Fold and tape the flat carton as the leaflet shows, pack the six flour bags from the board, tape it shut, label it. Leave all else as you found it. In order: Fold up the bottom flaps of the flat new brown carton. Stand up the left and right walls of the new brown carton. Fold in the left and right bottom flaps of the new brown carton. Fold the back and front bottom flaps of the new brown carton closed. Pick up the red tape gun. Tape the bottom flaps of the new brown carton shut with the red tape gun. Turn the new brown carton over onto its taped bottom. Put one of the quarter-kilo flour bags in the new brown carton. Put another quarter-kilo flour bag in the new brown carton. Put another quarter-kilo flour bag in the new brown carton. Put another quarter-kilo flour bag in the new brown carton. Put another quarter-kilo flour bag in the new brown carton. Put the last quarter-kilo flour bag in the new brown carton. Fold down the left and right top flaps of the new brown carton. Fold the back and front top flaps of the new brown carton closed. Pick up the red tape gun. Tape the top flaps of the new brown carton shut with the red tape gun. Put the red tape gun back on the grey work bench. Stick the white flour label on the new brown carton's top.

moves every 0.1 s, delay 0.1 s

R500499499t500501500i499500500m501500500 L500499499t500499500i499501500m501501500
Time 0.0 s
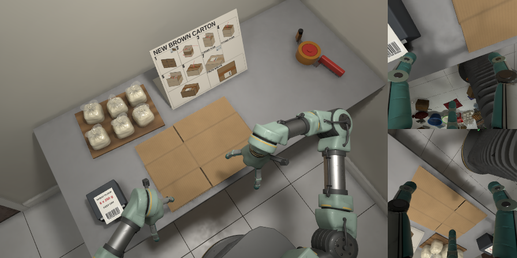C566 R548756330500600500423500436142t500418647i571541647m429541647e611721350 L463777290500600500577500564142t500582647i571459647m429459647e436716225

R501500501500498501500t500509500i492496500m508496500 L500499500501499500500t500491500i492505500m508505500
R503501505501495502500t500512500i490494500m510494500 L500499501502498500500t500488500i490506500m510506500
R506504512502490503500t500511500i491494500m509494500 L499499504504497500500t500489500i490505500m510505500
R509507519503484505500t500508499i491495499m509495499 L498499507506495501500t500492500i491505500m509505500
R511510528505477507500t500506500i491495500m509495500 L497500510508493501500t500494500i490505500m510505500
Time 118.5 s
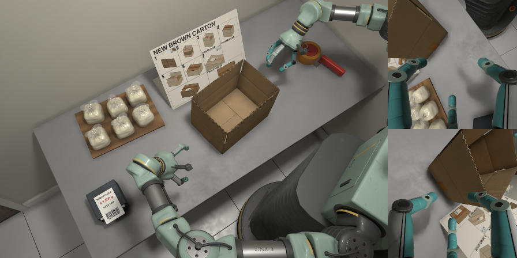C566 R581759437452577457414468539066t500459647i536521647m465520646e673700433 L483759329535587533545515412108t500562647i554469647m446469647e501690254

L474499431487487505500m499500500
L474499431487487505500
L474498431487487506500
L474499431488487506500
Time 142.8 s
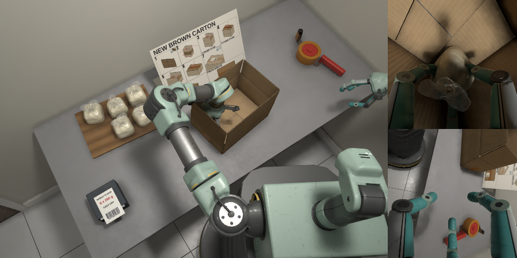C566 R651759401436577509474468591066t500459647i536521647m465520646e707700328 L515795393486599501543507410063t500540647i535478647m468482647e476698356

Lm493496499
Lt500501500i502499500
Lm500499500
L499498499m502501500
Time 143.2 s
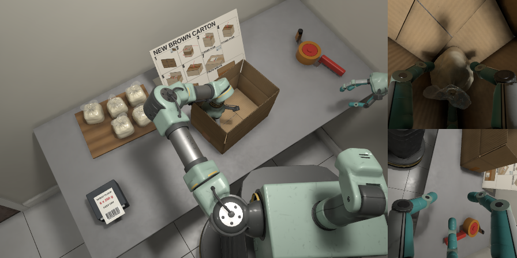C566 R651759401436577509474468591066t500459647i536521647m465520646e707700328 L515795393486599501543507410078t500546647i540477647m458476646e476698356

L499495499i499500500
L500489499
L501481499
L501472499
L502464499
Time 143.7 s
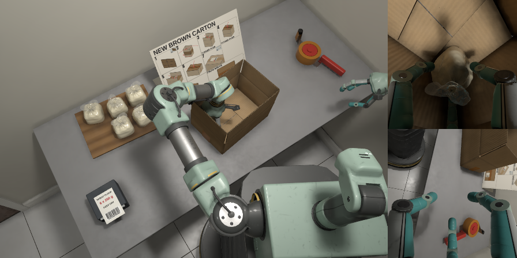C566 R651759401436577509474468591066t500459647i536521647m465520646e707700328 L516792393486599501543507410077t500546647i540477647m460477646e475696356

L503456500
L504449500
L507443501
L509437501
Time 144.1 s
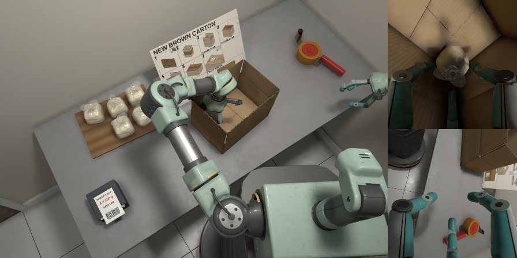C566 R651759401436577509474468591066t500459647i536521647m465520646e707700328 L517780393486599501543507410077t500546647i540477647m460477646e475688355

L511432502i501500500
L512428502500499500500
L509429501500497500500t500508500i507496500m493496500
L504434500501494500500i507496500e509460490
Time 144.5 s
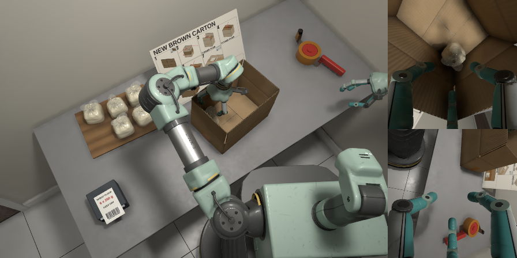C566 R651759401436577509474468591066t500459647i536521647m465520646e707700328 L520761394486599501543507410077t500546647i540477647m460477646e476676353

L496446499502488500500t500507500
L487460498503481499500t500511500i510495500m491495500
L479474497504474499500t500509500
L473485497505467498500
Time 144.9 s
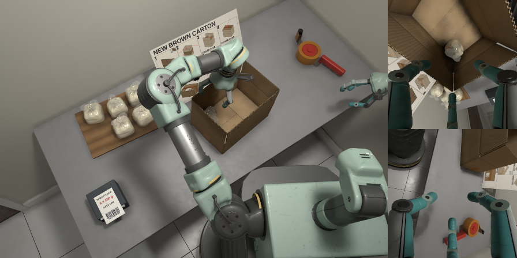C566 R651759401436577509474468591066t500459647i536521647m465520646e707699328 L520743394486599502552508415096t500556647i548472647m452472646e476665349

L469493496505463498500
L467497496506461498500m499499500
L467498495506461498500
L466499495506461498500
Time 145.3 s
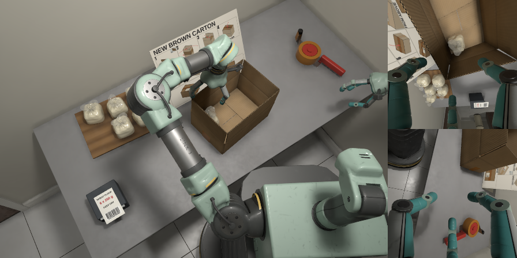C566 R651759401436577509474468591066t500459647i536521647m465520646e707699328 L512739394488599502579511439108t500562647i554469647m447469646e470664344

L466499495506460497500
L466499495505460497500
L466499496505460497500
L467499495505460497500
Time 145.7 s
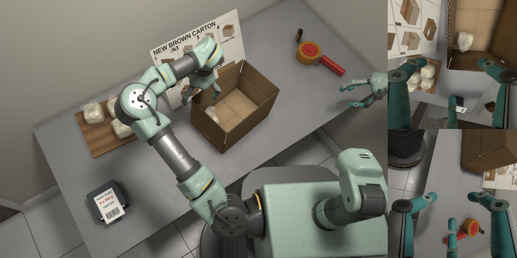C566 R651759401436577509474468591066t500459647i536521647m465520646e707699328 L502739393490599504597511478109t500562647i554469647m446469647e462667338

L467499496505460497500
L467499495505460497500
L466499496505460497500
L466499495504461497500
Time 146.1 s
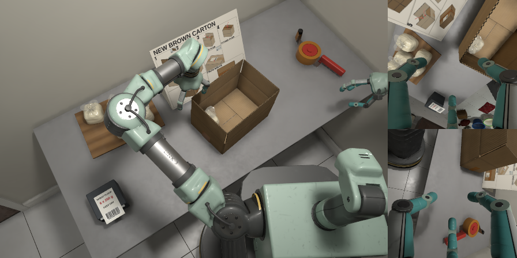C566 R651759401436577509474468591066t500459647i536521647m465520646e707699328 L492739392491600504598508521109t500562647i554469647m446469647e455669333

L466499496504461497500
L467499495504461496500
L467499495504460496500
L467499495504460496500
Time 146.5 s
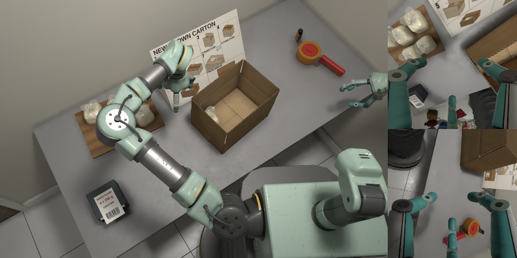C566 R651759401436577509474468591066t500459647i536521647m465520646e707699328 L481739391493600506581502559109t500562647i554469647m446469647e449672327

L467499495504460496500
L467499495503460496500
L467499495503460496500
L467499496503460496500
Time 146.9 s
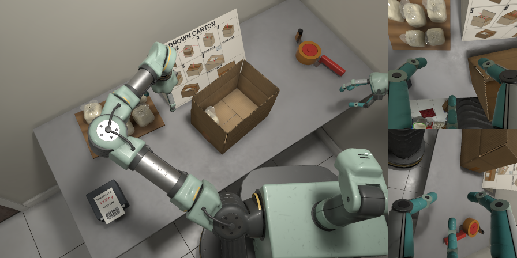C566 R651758401436577509474468591066t500459647i536521647m465520646e707699328 L471739390495600507549496587109t500562647i554469647m446469647e444676322

L467500496503460496500e492507489
L468502496503460496500e493507490
L469505496503461495500e493508490
L469507495502460495500
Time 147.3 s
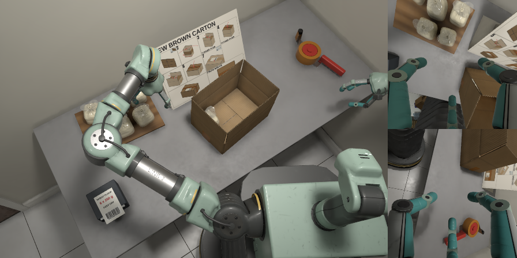C566 R651758401436577509474468591066t500459647i536521647m465520646e707699328 L461740389496600508508492599109t500562647i554469647m446469647e441678317

L470510495502460495500
L470511496502460495500
L471513496502461495500
L471514496502461495500
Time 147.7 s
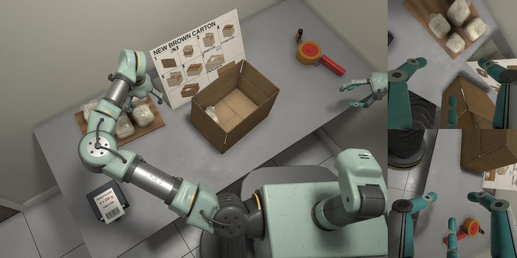C566 R650758401436577509474468591066t500459647i536521647m465520646e707700328 L452743388498600509465491593109t500562647i554469647m446469647e439682313

L471514496502460495500
L472515496501460495500
L472514496501460495500
L472515495501460494500
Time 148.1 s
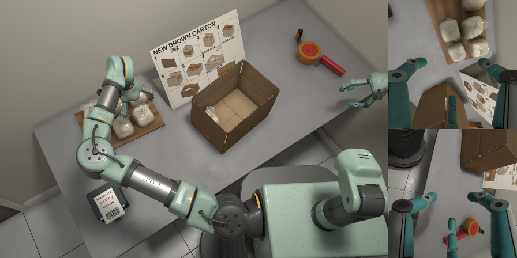C566 R650758401436577509474468591066t500459647i536521647m465520646e707700328 L443747388500599510430492571109t500562647i554469647m446469647e437686311

L472515495501460494500
L472515495501460494500
L471515496501461494500
L472515496501461494500
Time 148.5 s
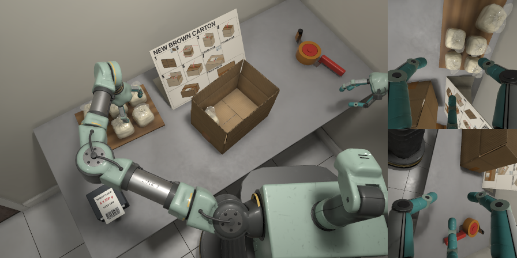C566 R650758401436577509474468591066t500459647i536521647m465520646e707700328 L434752387502599511406498535109t500562647i554469647m446469647e436690309

L473514496501462494500
L475513496500465495500
L480510497500471496500
L485507497500478497500
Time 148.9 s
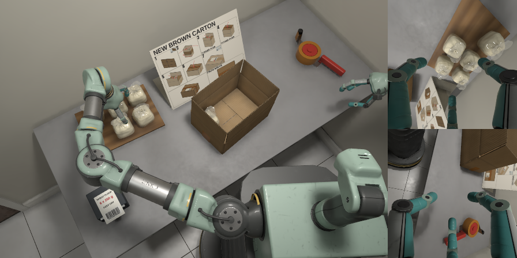C566 R650758401436577509474468591066t500459647i536521647m465520646e707700328 L426757386503599513400504495109t500562647i554469647m446469647e435693309

L491504498500486498500
L495501498
hold
hold
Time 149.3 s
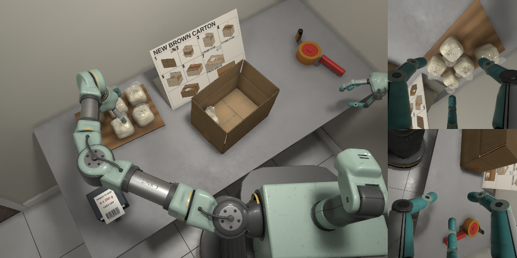C566 R650758401436577509474468591066t500459647i536521647m465520646e707700328 L422760386504599513403507475109t500562647i554469647m446469647e435694309

hold
hold
hold
L502499499
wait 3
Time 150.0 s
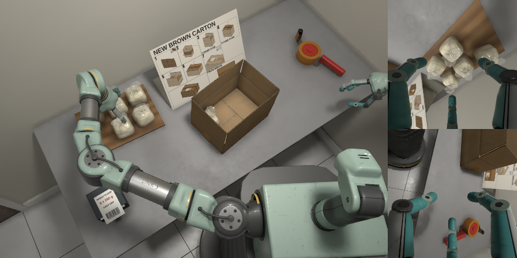C566 R650758401436577509474468591066t500459647i536521647m465520646e707700328 L422760386504599513403507475109t500562647i554469647m446469647e435694309

L501498499
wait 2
L501504499
L501511498e502500503
L501524498500501500500
L501535498500502500500
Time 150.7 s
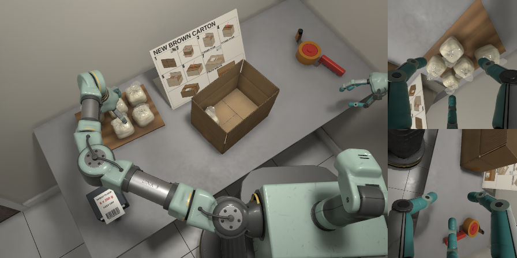C566 R650758401436577509474468591066t500459647i536521647m465520646e707700328 L422762386503599513403507475109t500562647i554469647m446469647e435695309

L502546499
L502553499501502500500
L502552499501502500500
L501549498501502500500
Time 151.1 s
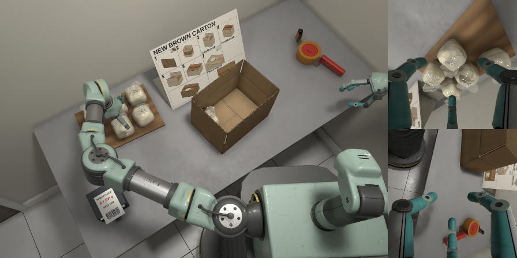C566 R650758401436577509474468591066t500459647i536521647m465520646e707700328 L422776386504599513403507477109t500562647i554469647m446469647e436698311

L501542498
L501535498
L501528499
L500522499
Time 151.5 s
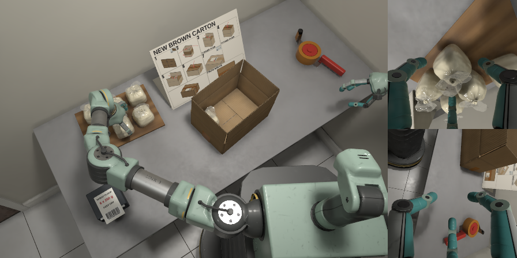C566 R650758401437577509474468591066t500459647i536521647m465520646e707700328 L423789386504599513403507478109t500562647i554469647m446469647e437705314

L500516499
L500511499
hold
hold
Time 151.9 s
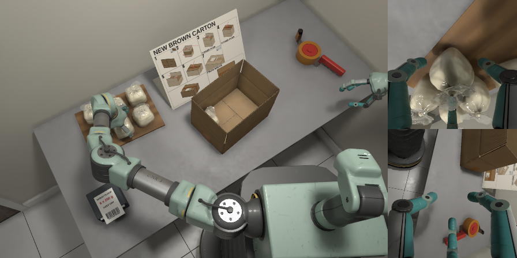C566 R650758401436577509474468591066t500459647i536521647m465520646e707700328 L422795386504599513403507478109t500562647i554469647m446469647e438708315

hold
Lt500495500i497501500m504502500
Lt500487500i490505500m510506500
Li490505500m510506500
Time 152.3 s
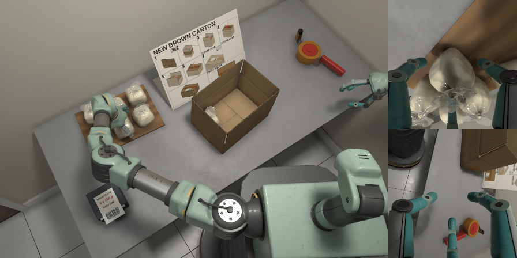C566 R650758401436577509474468591066t500459647i536521647m465520646e707700328 L422795386504599513403507478104t500560647i553470647m448470647e438708315

Li490506500m510506500
Lt500497500i490506500m510506500
Lt500497500i490506500m510506500
Lt500495500i490506500m510506500
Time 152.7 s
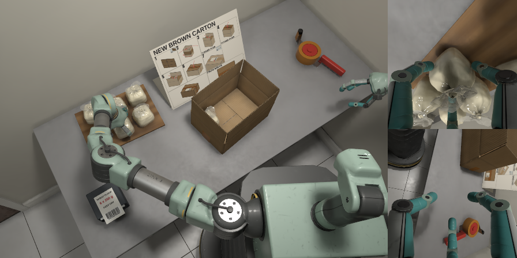C566 R650758401436577509474468591066t500459647i536521647m465520646e707700328 L422795386504599513403507478079t500549647i541477647m460477647e438708315

Lt500489500i489506500m511506500
L500499498t500488500i489506500m500499500
Lt500488499i500499499m499499499
Lt500497499i495502498m506504498
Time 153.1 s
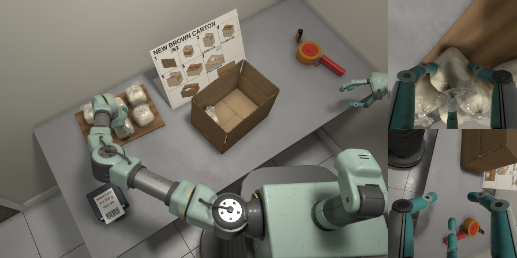C566 R650758401436577509474468591066t500459647i536521647m465520646e707700328 L422795386504599513403507478069t500542647i536480648m461477647e438708315

Lt500495498i490506497m513508498
Lt500492497i485509496m517511496
hold
Lt500491498m514508497
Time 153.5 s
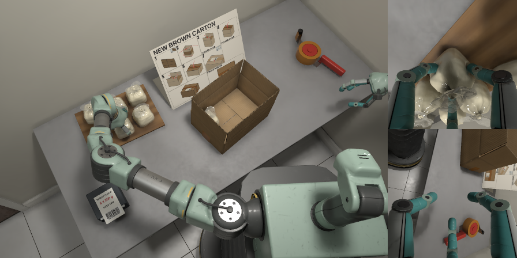C566 R650758401436577509474468591066t500459647i536521647m465520646e707700328 L422796386504599513403507478063t500540646i533482646m465480646e438708315

Li488506497
hold
Lt500492498i488505497m513508497
hold
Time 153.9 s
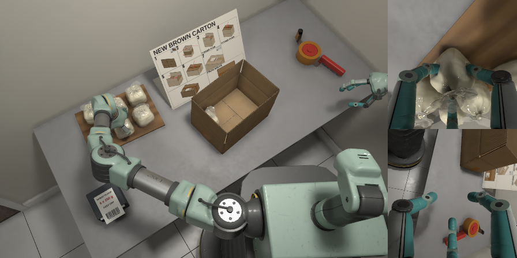C566 R650758401436577509474468591066t500459647i536521647m465520646e707700328 L422796386504599513403507478058t500538646i531484646m467481646e438708315

Lt500492499
hold
Lt500492499m513507497
Lt500492498i488505497
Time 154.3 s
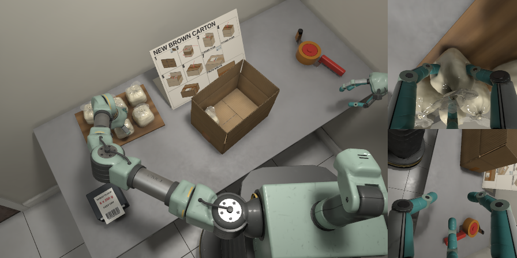C566 R650758401436577509474468591066t500459647i536521647m465520646e707700328 L422796386504599513403507478056t500536646i531485646m468482646e438708315

L501497499t500492498m514507497
Li488505497
Lt500492498m513508496
Li487505496m513508496
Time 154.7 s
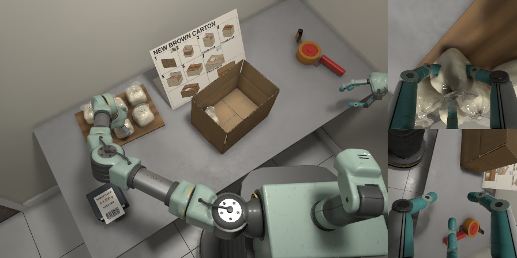C566 R650758401436577509474468591066t500459647i536521647m465520646e707700328 L422795386504599513403507478053t500535646i530485646m469482647e438708315

hold
hold
hold
L501495499
L501491499m514507496
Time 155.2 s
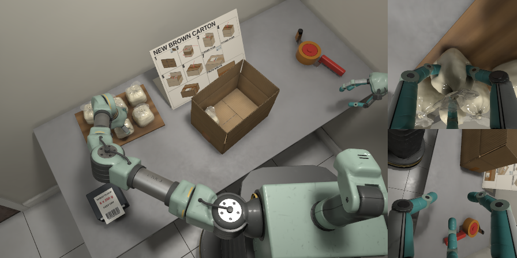C566 R650758401436577509474468591066t500459647i536521647m465520646e707700328 L422795386504599513403507478052t500534646i529485646m469483647e438708315

L501484499
L501477499
L501467498t500492498
L501457498
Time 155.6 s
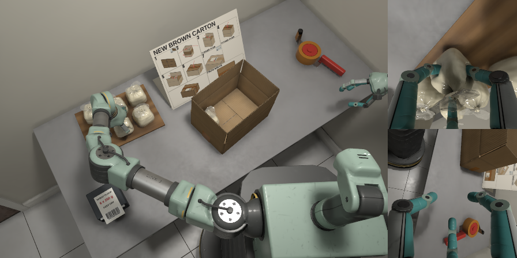C566 R650758401437577509474468591066t500459647i536521647m465520646e707700328 L423791386504599513403507478052t500534646i529485646m470483647e437707315

L501448498
L502442499
L504438500
L508436501
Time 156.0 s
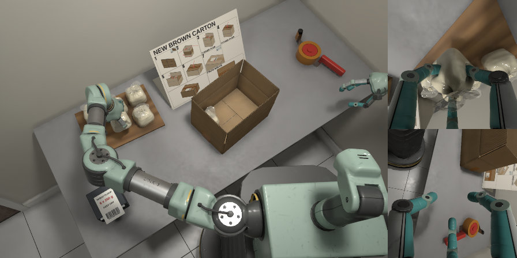C566 R650758401436577509474468591066t500459647i536521647m465520646e707700328 L423776386504599514403507478051t500534646i529485646m470482647e436701311

L517437503500499500500
L527439505e502475503
L540443508499498500500e505475507
L550446511499497500500e507476511
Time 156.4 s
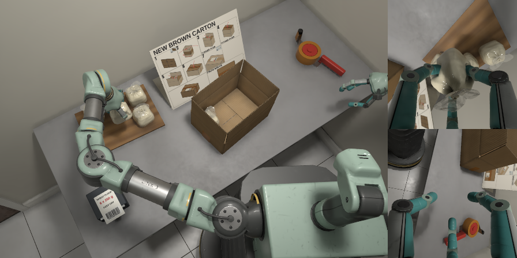C566 R650758401437577509474468591066t500459647i536521647m465520646e707700328 L428758387504599514403507477051t500533646i529485646m470482647e435694309

L556450512499496500500e509478515
L559451513500496500500e511477518
L560452513500496500500e514474522
L561453513500497500500
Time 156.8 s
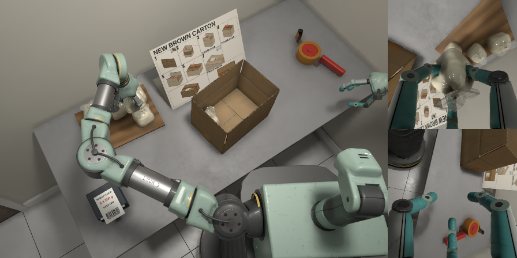C566 R650759401436577509474468591066t500459647i536521647m465520646e707699328 L444743391503599513404507474051t500533646i529485646m470482647e437687312

L562457513500497500500
L564462514500497500500
L567470514500496500500
L569478515
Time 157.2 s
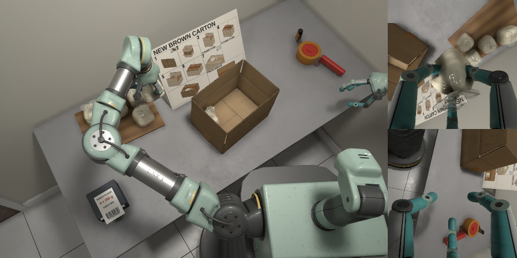C566 R650758401436577509474468591066t500459647i536521647m465520646e707699328 L463731396503599514405506470051t500533646i529485646m470482647e442679318

L571486516500496499500
L573493516500497499500
L574497516500496499500
L575498516
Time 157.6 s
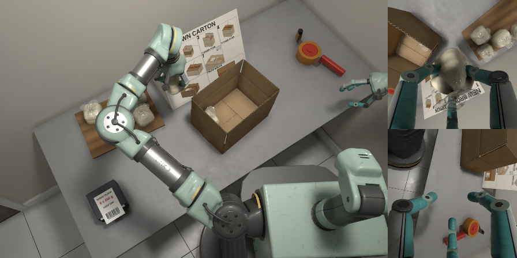C566 R651759401436577509474468591066t500459647i536521647m465520646e707699328 L485727401502599513406507466051t500533646i529485646m470482647e450675329

L575498516500497500500
L575498517500497500500
L574498517501496500500
L574498517501496499500e553495539
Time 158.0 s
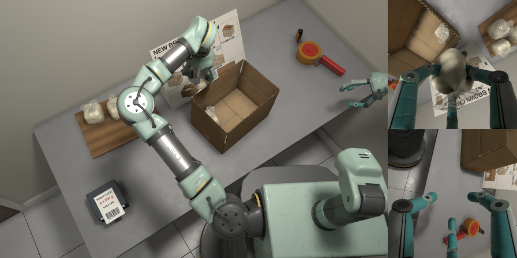C566 R651759401436577509474468591066t500459647i536521647m465520646e707699328 L508727406501599513407506463051t500533646i529485646m470482647e462673341

L574498516501496499500
L573498515500496499500
L567498514
L559498513501497500500
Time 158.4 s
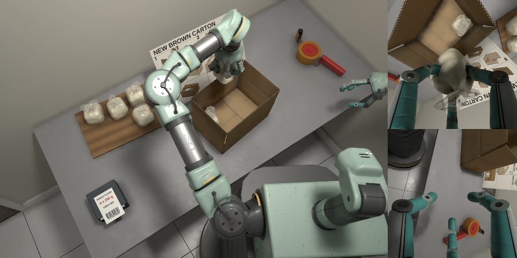C566 R651759401436577509474468591066t500459647i536521647m465520646e707699328 L531727412501599513409507459051t500534646i529485646m470482647e478671352

L546498510
L532498506
L518498503
hold
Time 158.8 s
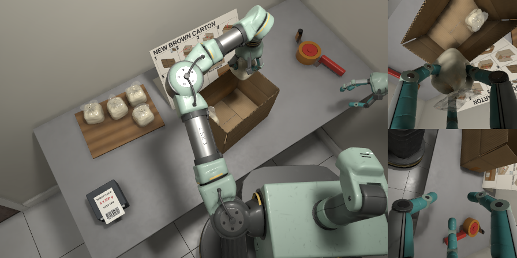C566 R651759401436577509474468591066t500459647i536521647m465520646e707699328 L546727415500599514410506457051t500534646i529485646m470482647e492671359

hold
hold
hold
hold
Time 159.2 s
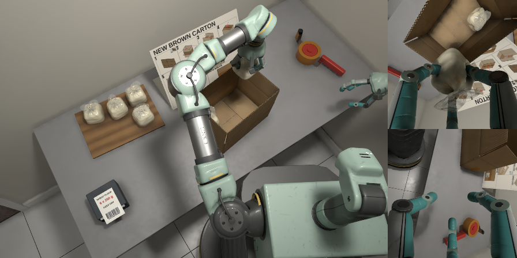C566 R651759401436577509474468591066t500459647i536521647m465520646e707699328 L547727416501599514410507457051t500534646i529485646m470482647e494671359

hold
L498499498
hold
L497499498
hold
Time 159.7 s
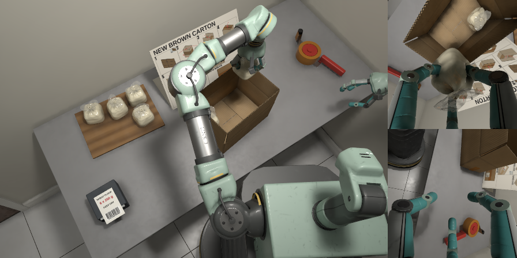C566 R651759401436577509474468591066t500459647i536521647m465520646e707699328 L547727416501599514410507457051t500534646i529485646m470482647e494671359

hold
L499498498
hold
hold
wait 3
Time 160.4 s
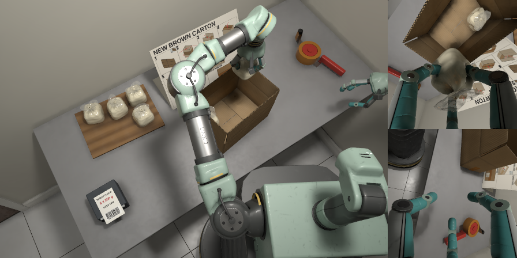C566 R651759401436577509474468591066t500459647i536521647m465520646e707699328 L547727415501599514410507457051t500534646i529485646m470482647e494671359

hold
L499504498
L499511499
L499523499500499500500
L499535500
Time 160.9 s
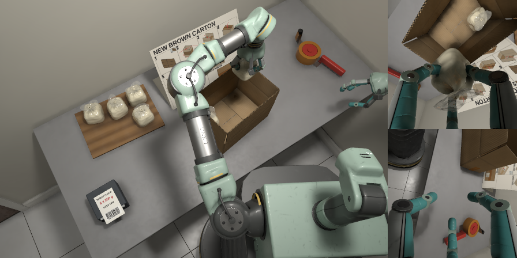C566 R651759401436577509474468591066t500459647i536521647m465520646e707699328 L547729415501599514410507457051t500534646i529485646m470482647e493672360

L500548501
L500557502
L501561503
L502562504500499499500
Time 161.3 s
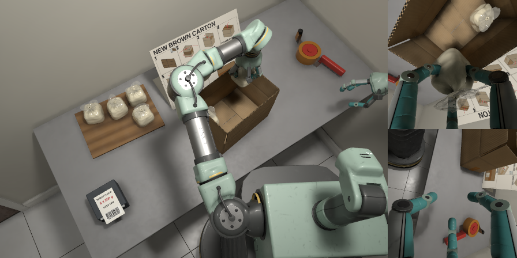C566 R651759401436577509474468591066t500459647i536521647m465520646e707699328 L547744416500599514410506456051t500534646i529485646m470482647e493680362

L503559505
L503556507
L503552508
L502549508
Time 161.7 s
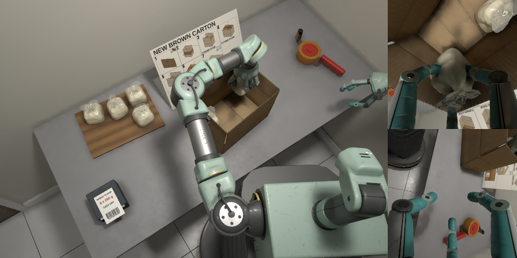C566 R651759401436577509474468591066t500459647i536521647m465520646e707699328 L548762419501599514411507456051t500534646i529485646m470482647e494693364

L502546507
L502543506
L502539504
L501536503
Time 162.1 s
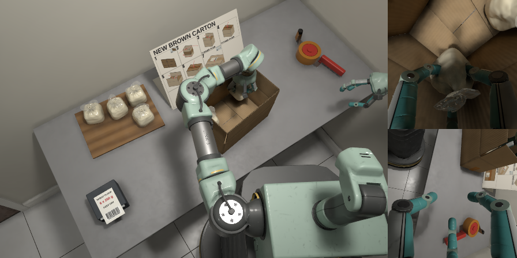C566 R651759401436577509474468591066t500459647i536521647m465520646e707699328 L549777421501599513411507456051t500534646i529485646m470482647e498703365

L500534501
L500531500
L499527500
L500522499
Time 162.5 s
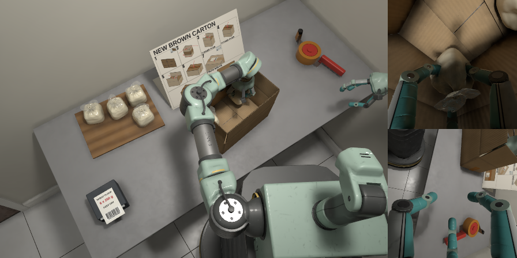C566 R651759401436577509474468591066t500459647i536521647m465520646e707699328 L550788422501599514411507456051t500534646i529485646m470482647e500711365

L499516499
L500511498
hold
hold
